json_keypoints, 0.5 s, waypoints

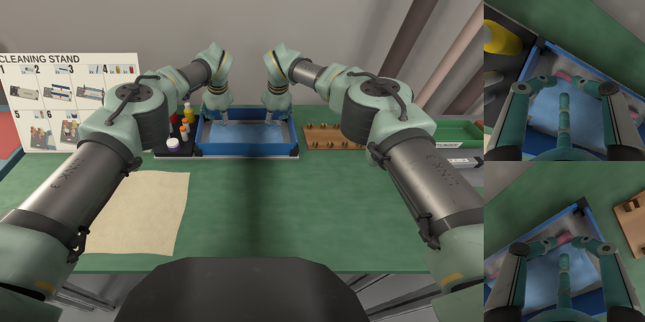R 736 -115 59, 31 -7 -95, -84 -49 -24, 27, tips 0 -21 146, 18 11 146, -18 11 146. L 739 80 58, 31 7 -95, 83 -51 23, 27, tips 0 21 147, 19 -11 146, -19 -11 147. Base. Head 0 48. Camera 107 0 537, 66 0 -75, 0 -100 0
{"right": {"points": [699.4, -107.0, 173.0, 755.8, -103.6, 64.6, 716.9, -126.6, 53.6], "thumb": [0.0, -21.3, 146.4], "index": [18.4, 10.8, 146.3], "middle": [-18.3, 10.6, 146.4]}, "left": {"points": [702.3, 71.5, 171.8, 758.5, 67.6, 63.3, 719.6, 91.7, 52.5], "thumb": [0.0, 21.0, 146.6], "index": [18.6, -10.9, 146.2], "middle": [-18.9, -11.0, 146.9]}, "base": [0.0, 0.0, 0.000], "head": [-0.001, 0.838]}

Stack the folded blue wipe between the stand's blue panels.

{"right": {"points": [705.1, -105.3, 173.8, 761.9, -101.9, 65.6, 722.6, -125.0, 54.5], "thumb": [0.0, -21.9, 145.9], "index": [18.8, 11.2, 146.2], "middle": [-18.4, 10.7, 146.3]}, "left": {"points": [708.3, 69.6, 172.9, 764.8, 65.6, 64.5, 725.7, 89.8, 53.5], "thumb": [0.0, 20.7, 146.3], "index": [18.9, -11.2, 146.3], "middle": [-19.4, -11.2, 146.4]}, "base": [-0.1, -0.1, 0.000], "head": [0.000, 0.838]}
